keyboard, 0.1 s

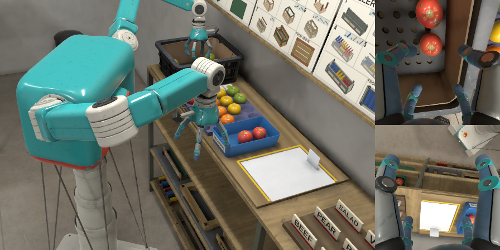R 71 726 970, 0 100 0, 23 0 97, 126, tips 0 -73 123, 72 0 123, 0 72 123, -72 0 123. L 84 854 1791, 4 99 -11, 92 -8 -37, 80, tips 0 47 123, 46 0 123, 0 -46 123, -47 0 123. Base. Camera 1011, 2 57 82, 100 -4 0

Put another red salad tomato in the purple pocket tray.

L> f14 w3
